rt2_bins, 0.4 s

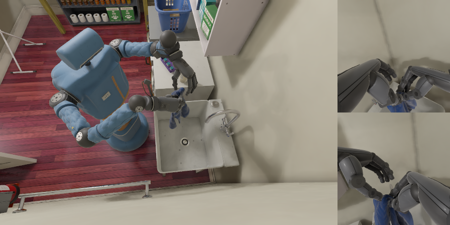R 634 38 1365, 10 79 -61, 99 0 17, 1, tips 16 33 124, 24 51 125, 6 51 125, -13 48 121. L 631 56 1411, 16 -41 -90, -98 0 -18, 46, tips 17 -15 124, 26 -78 125, 6 -78 124, -15 -78 121. Camera 758 -329 2001, -19 39 -90, 87 49 3

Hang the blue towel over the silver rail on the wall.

0 128 128 128 128 128 128 255 128 128 128 128 128 128 128 128 128 128 128 128 127 130 131 128 128 126 132 128 128 128 128 128 128 128 128 128 128 128 128
